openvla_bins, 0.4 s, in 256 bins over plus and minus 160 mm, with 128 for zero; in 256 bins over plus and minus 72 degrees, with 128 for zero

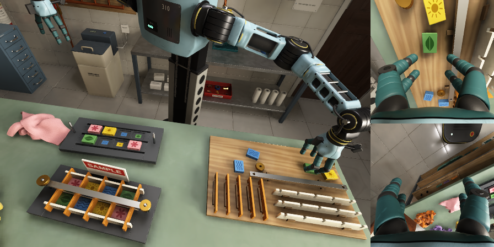R -552 -376 814, -7 66 75, 79 49 -36, 112, tips 19 -66 131, 19 66 131, -19 66 131, -19 -66 131. L 450 134 693, -10 65 75, -21 73 -65, 54, tips 18 35 131, 19 -35 131, -19 -35 131, -19 35 131. Base. Camera 1500, 7 -66 -75

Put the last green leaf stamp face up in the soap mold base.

128 128 128 128 128 128 255 128 128 128 128 128 128 128 128 128 128 128 128 139 136 134 127 128 128 123 128 128 128 128 128 128 128 128 128 128 128 128 128 128 128
